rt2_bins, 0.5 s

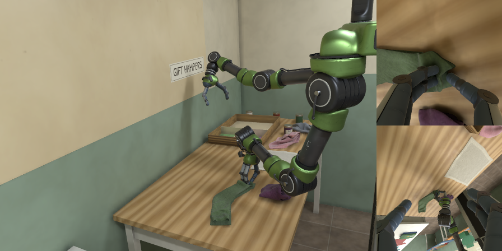R 714 -335 1133, -42 22 -88, -76 -61 21, 100, tips 0 -59 146, 12 57 147, -12 58 147. L 455 -78 800, 11 23 -97, -43 -86 -26, 13, tips 0 21 143, 12 -9 146, -12 -8 145. Base. Camera 20 1164 1500, 49 -82 -29, -87 -49 -8

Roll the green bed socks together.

0 128 128 128 128 128 128 52 128 128 128 128 128 128 128 128 128 126 125 135 115 135 128 140 128 134 128 128 122 127 128 120 127 128 128 128
